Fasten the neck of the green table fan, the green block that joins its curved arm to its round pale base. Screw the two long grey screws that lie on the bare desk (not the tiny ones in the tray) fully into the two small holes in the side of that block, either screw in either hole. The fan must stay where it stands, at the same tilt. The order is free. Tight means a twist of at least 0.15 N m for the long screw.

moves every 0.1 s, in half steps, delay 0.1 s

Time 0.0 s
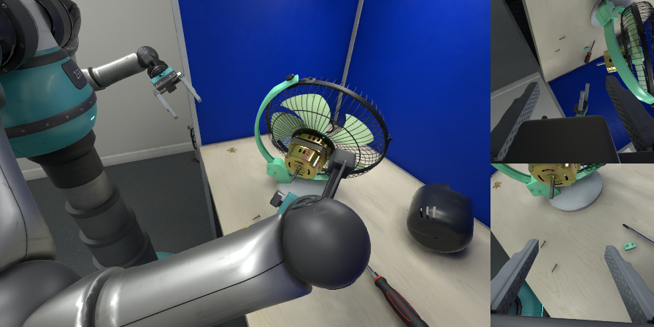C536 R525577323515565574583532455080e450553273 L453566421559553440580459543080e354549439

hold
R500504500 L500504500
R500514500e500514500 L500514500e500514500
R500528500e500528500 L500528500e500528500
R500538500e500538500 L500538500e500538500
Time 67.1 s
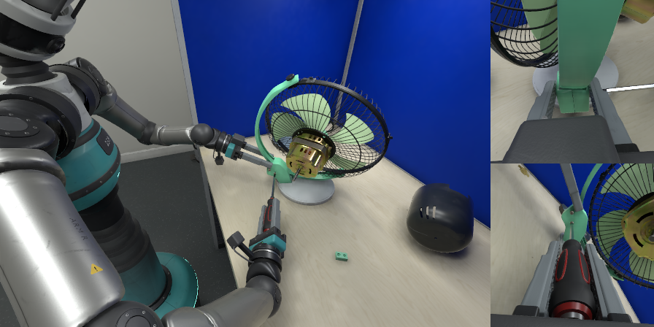C536 R517608358518502598569428489030e470561266 L519603399592535484482500402038e406595441

R500502500487498432500
hold
R500500500498500496500
hold
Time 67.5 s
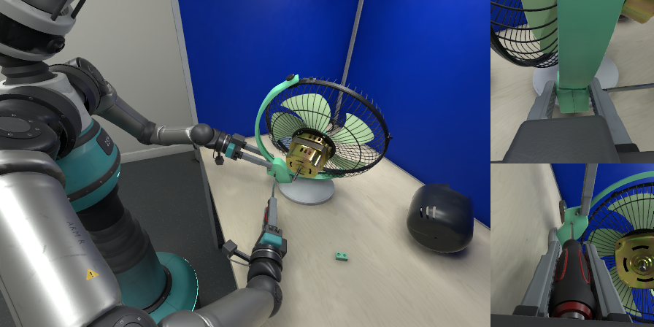C536 R517609358517503598531405497030e469562266 L519603399592535484482500402038e406595441

hold
R501500502
R500500504
R502500510
R503500512500500511500
R502500514508502551500
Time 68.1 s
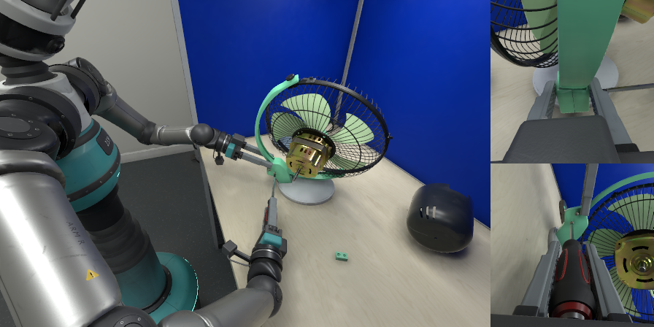C536 R517609358518503598531405498030e469562266 L519603399592535483482500402038e406595441

R501498513516504593500
R501498513519504615500e518486512
R503496512521504621500
R503496512522504623500
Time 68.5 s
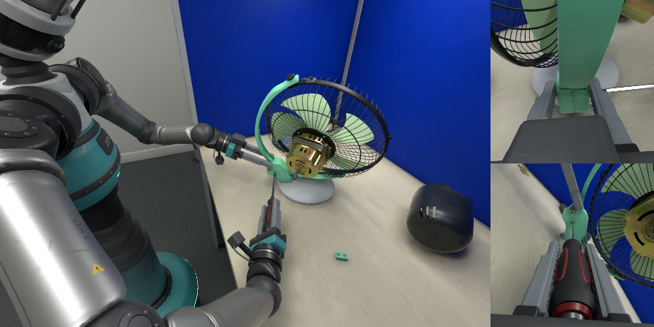C536 R518609358519502598576437487030e471561267 L520603399592535483482500402038e406595442

R503496512522504623500
R502496510521504621500
R502496510521504621500
R502496510521506621500
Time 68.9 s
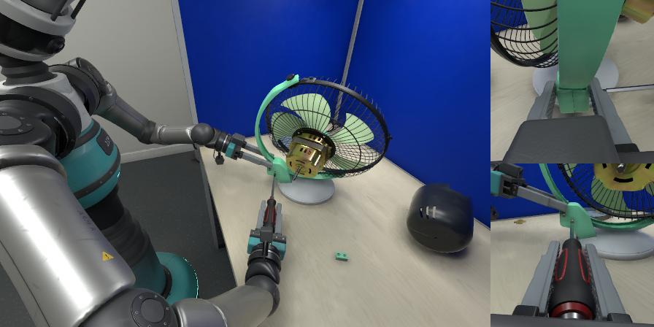C536 R518609358520502598596521480030e473558268 L520603399592535483482500402038e406595442

R502498510521506621500
R504498509522506623500
R504498509522506623500
R504498509521506621500e506490504
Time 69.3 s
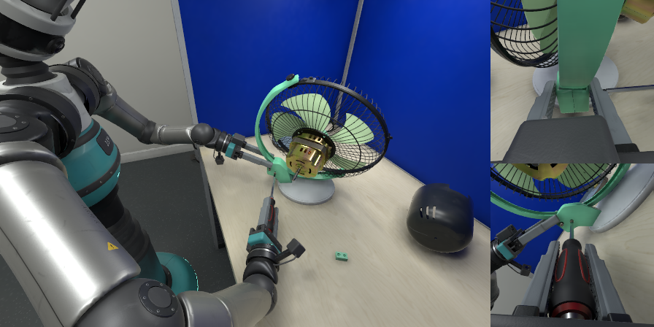C536 R518609358522503597543590488030e475555269 L520603399592535483482500402038e406595442

R504500509520506613500
R502498504512504573500
R499498498504502520500
R498496496493498457500
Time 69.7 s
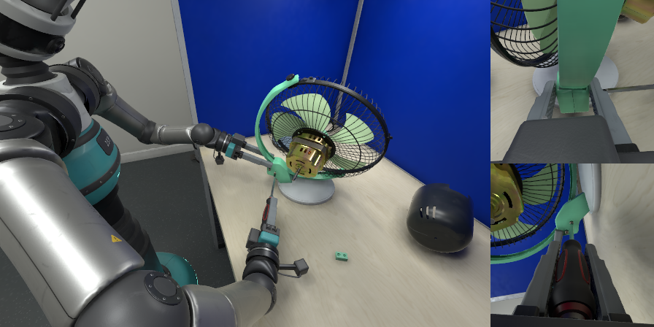C536 R518609358523505597471596502030e476553270 L520603399592535483482500402038e406595441

R499496498484496409500e493506494
R500496500482496387500
R500498500482496382500
R500498500481496380500
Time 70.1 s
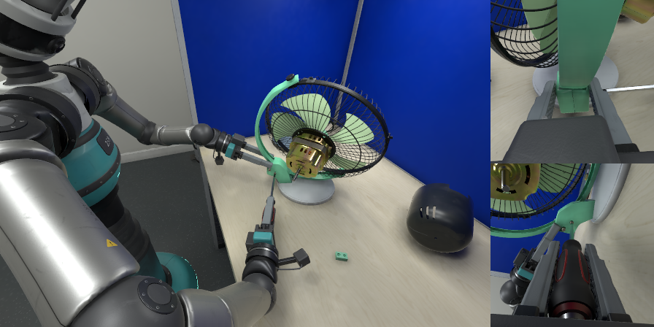C536 R518609358523504597525596491030e475555269 L519603399592535484482500402038e406596441

R498498501479496381500
R498498501479496381500
R498498501479496381500
R498500501480494383500
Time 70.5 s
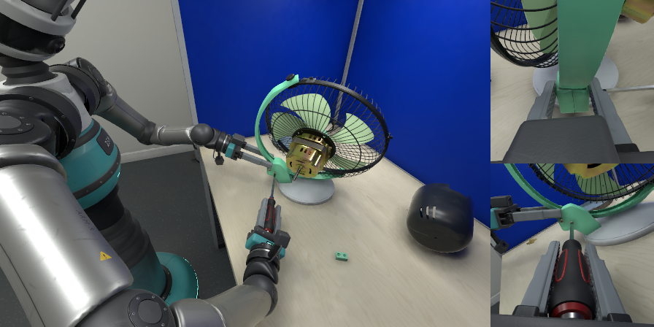C536 R518608358521502598590540480030e473558268 L519603399592535484482500402038e406596441

R498500501480494383500
R498500501479496381500e495506498
R498500501479496381500
R498502501479494381500
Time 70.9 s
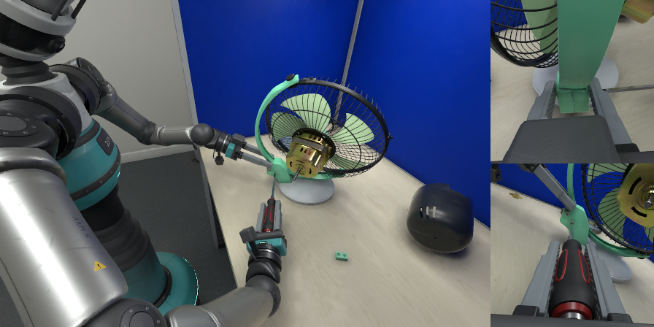C536 R517608358519502598587453484030e471560267 L519603399592535484482500402038e406595441

R498502501480496389500
R499502503487498432500
R502500504495498476500
R501500508
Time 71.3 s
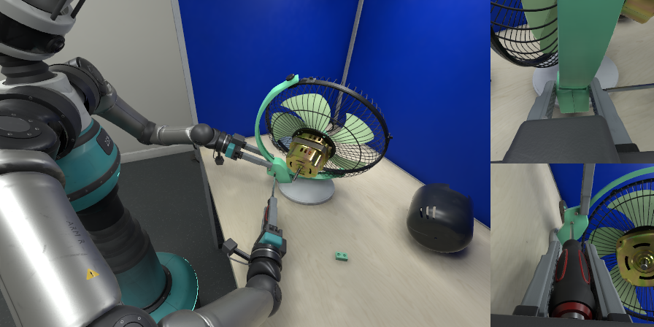C536 R517609358518503598532405497030e469562266 L519603399592535484482500402038e406595441

R503500512501500508500
R502500514508502551500
R501498513515504595500
R501498513520504617500
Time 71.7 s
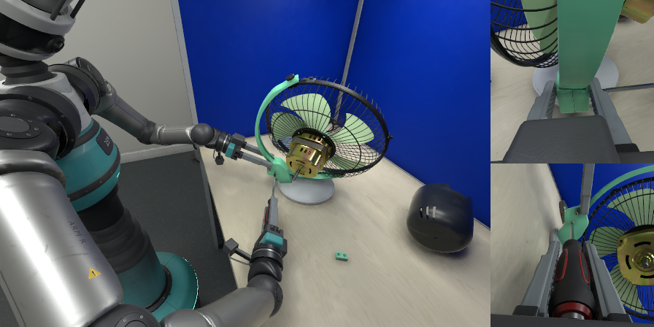C536 R518609358518503598544410495030e470562267 L520603399592535483482500402038e406595441

R502498510522504623500
R502498510520504624500
R502496510520504624500
R502498510522504623500
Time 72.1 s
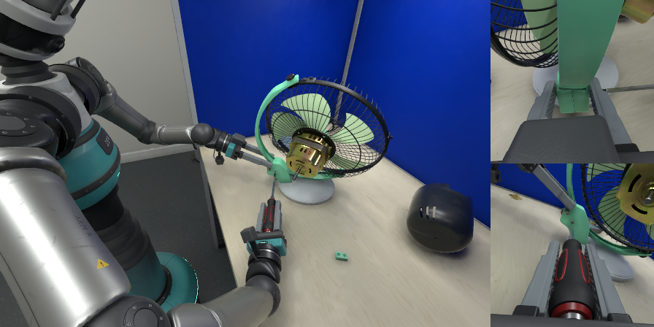C536 R518609358520501598595476481030e472560268 L520603399592535483482500402038e406595441

R504498509522504623500
R504498509522504623500
R504498509519504615500
R502498510512504573500
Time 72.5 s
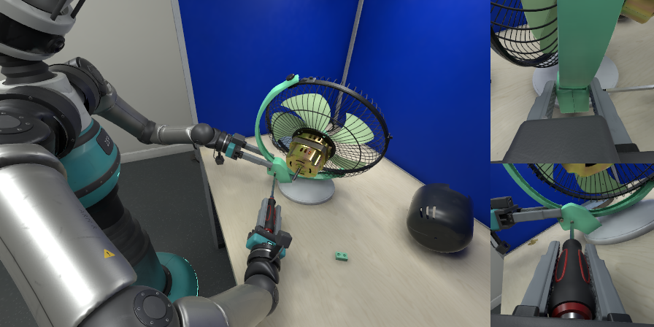C536 R518609358521502598577561482030e474558269 L520603399592535483482500402038e406595441

R502498510505502528500
hold
hold
R502498510509502553500
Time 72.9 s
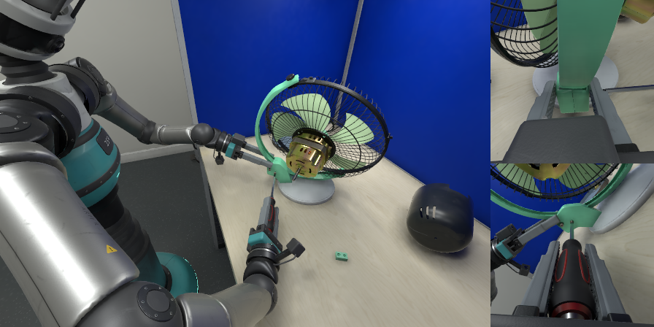C536 R518609358522502598554583486030e474557269 L520603399592535483482500402038e406595441

R504498509518504601500
R504498509520506622500
R504498509519504615500e505490502
R502498510512504573500
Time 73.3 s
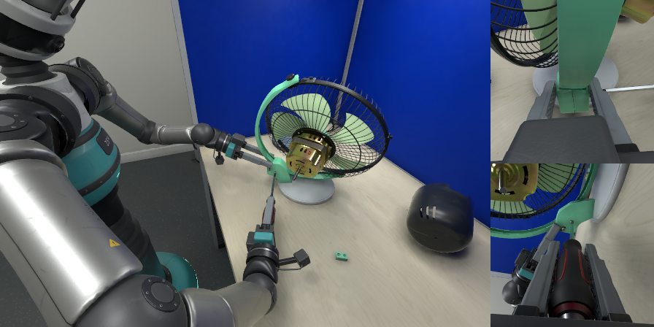C536 R518609358523504597490600498030e476554270 L520603399592535483482500402038e406595442

R502498510505502528500
R502498510
hold
R501498508
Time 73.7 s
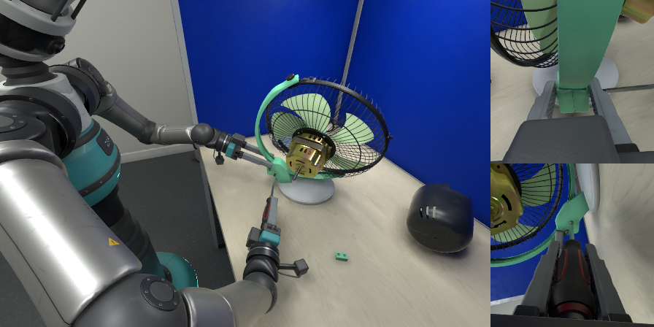C536 R518609358523505597470595502030e476554269 L520603399592535483482500402038e406595442

R502498504
R499498498498500496500
R500498496492500454500
R499498498484498409500
R500498500482496387500
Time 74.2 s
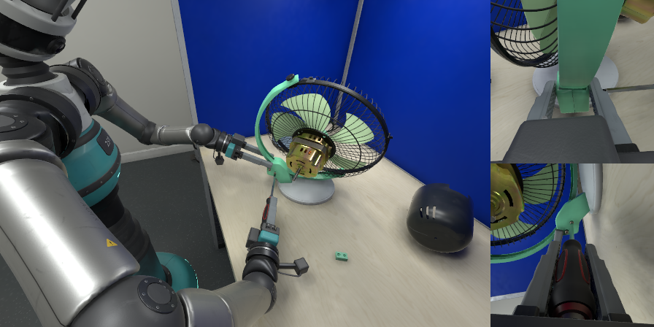C536 R518609358523505597484599499030e475554269 L519603399592535484482500402038e406596441

R500496500479496381500
R500496500479496381500
R500498500481496380500
R500498500482494382500
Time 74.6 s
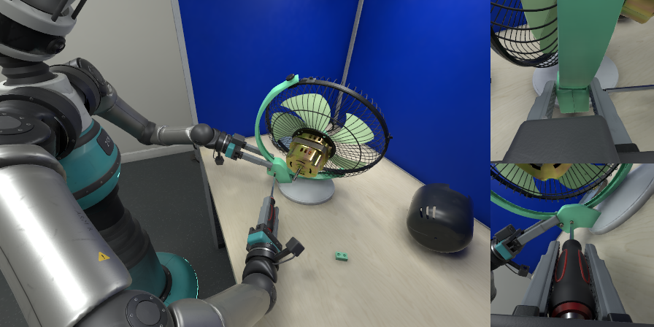C536 R518608358523503597563575483030e473558267 L519603399592535484483500402038e406596441

R498498501480496383500
R498498501479496381500
R498500501481496380500
R498500501479496381500
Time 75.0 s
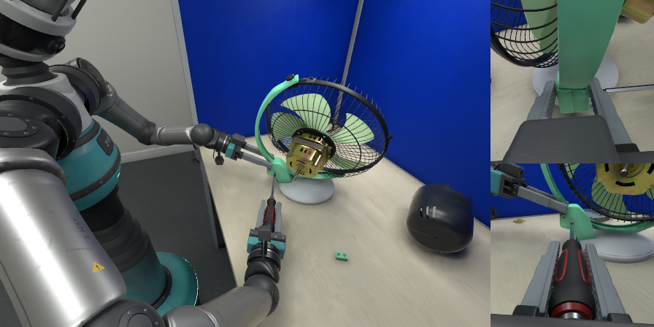C536 R518608358520502598598496480030e471561266 L519603399592535484483500402038e406596441

R498500501480496383500
R498502501480496383500e500500500
R498502501480496389500e505492502
R501500502486498430500
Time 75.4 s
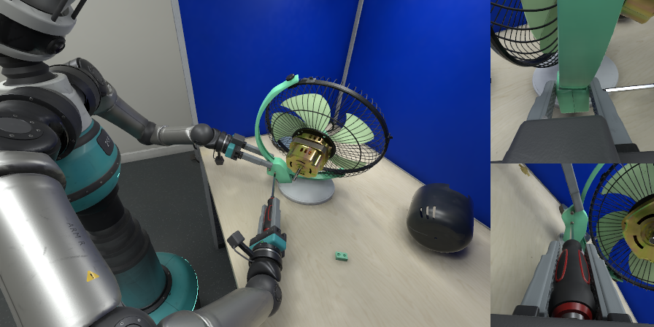C536 R517609358518502598559420491030e469563266 L519603399592535484483500402038e406596441

R502500504
R501502508498500496500
R503500512501500508500
R503500512508502551500
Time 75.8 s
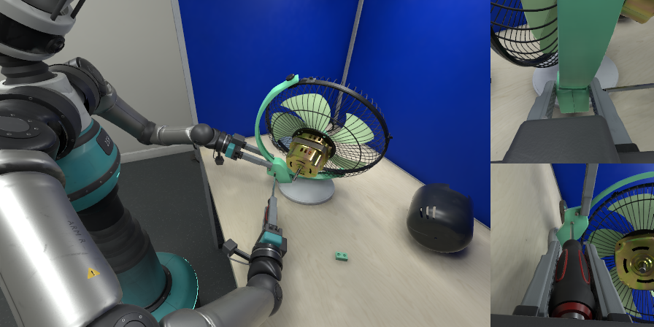C536 R517609358517503598531405498030e470562266 L519603399592535484483500402038e406595441

R501498513515504595500
R500498511520504617500
R502498510522504623500
R502498510522504623500
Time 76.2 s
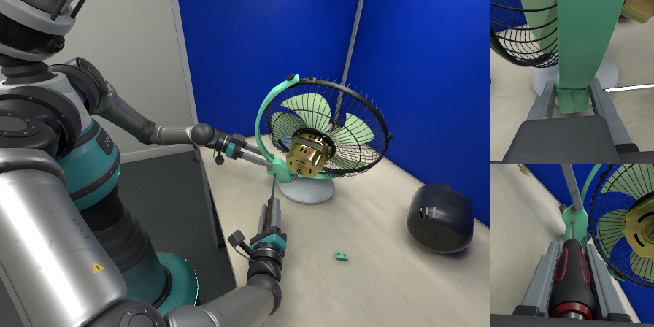C536 R518609358519502598576436487030e471561267 L520603399592535483482500402038e406595441

R502498510522504623500
R502498510522504623500
R502498510522504623500
R502496510520504624500
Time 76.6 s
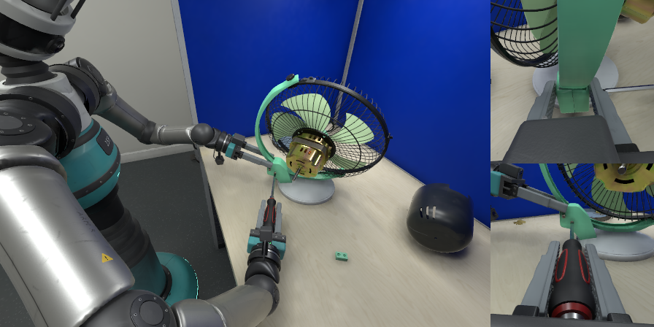C536 R518609359521501598596521480030e473559268 L520603399592535483482500402038e406595441

R504498509520504624500
R504498509521506621500
R502500510521506621500
R502500510522506623500
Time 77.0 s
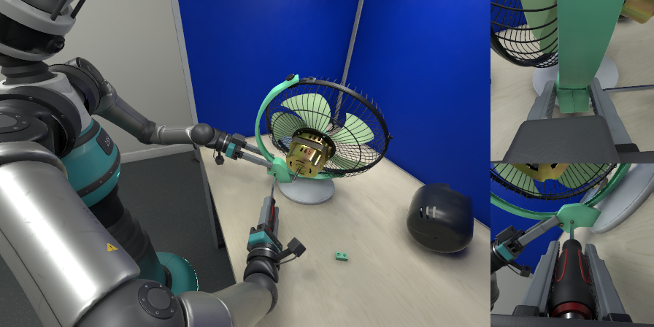C536 R518609359522503597543589488030e475556269 L520603399592535483482500402038e406595441

R503500507519504615500e520480518
R502498504513504575500
R501498497503502523500
R500498496494500459500
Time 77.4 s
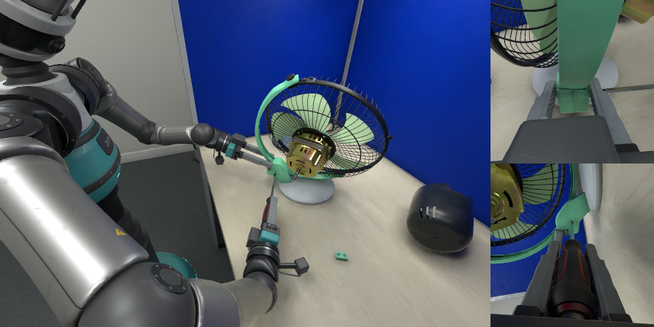C536 R518609359523505597472596502030e477552271 L520603399592535483482500402038e406595441

R501498497484496409500
R499498498482496387500
R500498500479496381500
R500498500481496380500
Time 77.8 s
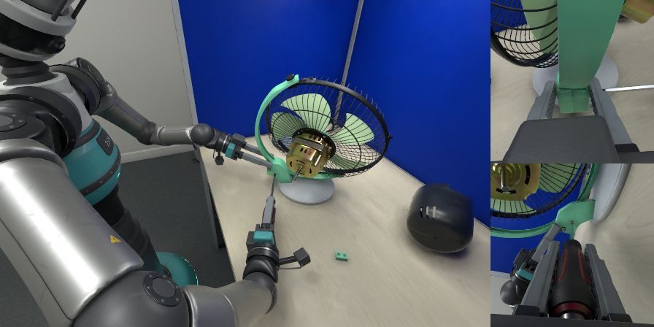C536 R518609358523503597525596491030e476554270 L519603399592535484483500402038e406596441

R497498499479496381500
R497498499480496383500
R498498501480496383500
R498500501479496381500e495508498
